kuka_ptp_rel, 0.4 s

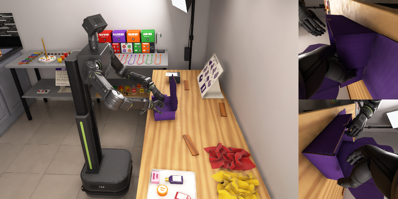R joints 68 51 -107 103 -26 -11 42, 530 -118 94, 72 8 -69, 1 99 12, 47, tips 12 10 105, 17 69 105, 3 69 106, -10 70 102, -23 72 92. L joints 14 32 -38 99 36 -32 -66, 534 118 46, 74 9 -66, -11 99 1, 11, tips 15 -27 105, 18 -50 105, 4 -50 105, -10 -47 101, -24 -48 92. Torso joints 856. Base. Camera 567 -1559 1037, -7 86 -51, 100 7 -3

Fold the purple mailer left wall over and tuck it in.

R: PTP_REL {A1 -1.69, A2 -1.77, A3 1.58, A4 4.49, A5 5.86, A6 -14.53, A7 2.99}
R: GRIP(49.5)
L: PTP_REL {A1 -6.75, A2 2.05, A3 5.88, A4 13.82, A5 -5.26, A6 -7.57, A7 8.80}
L: GRIP(27.2)
L: SET_thumb({thumb_x -1.1, thumb_y 2.5, thumb_z 0.0})
L: SET_index({index_x 0.1, index_y -3.9, index_z -0.1})
L: SET_middle({middle_x 0.0, middle_y -2.9, middle_z 0.0})
L: SET_ring({ring_x -0.5, ring_y -7.9, ring_z 1.1})
L: SET_little({little_x -0.2, little_y -7.0, little_z -0.3})
